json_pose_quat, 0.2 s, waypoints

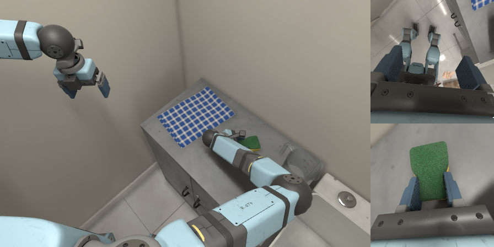R 545 -572 928, 13 -81 -57, -99 -15 -1, 40. L 507 -60 1355, 0 0 -100, 0 -100 0, 94. Camera 78 -403 1839, 54 9 -84, 4 -100 -8
{"right": {"position": [0.545, -0.572, 0.928], "rotation": [0.300, 0.671, -0.580, 0.353], "gripper": 0.040}, "left": {"position": [0.507, -0.060, 1.355], "rotation": [0.000, 1.000, 0.000, 0.000], "gripper": 0.094}}

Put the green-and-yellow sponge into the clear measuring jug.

{"right": {"position": [0.543, -0.575, 0.962], "rotation": [0.299, 0.678, -0.578, 0.342], "gripper": 0.038}, "left": {"position": [0.508, -0.061, 1.355]}}
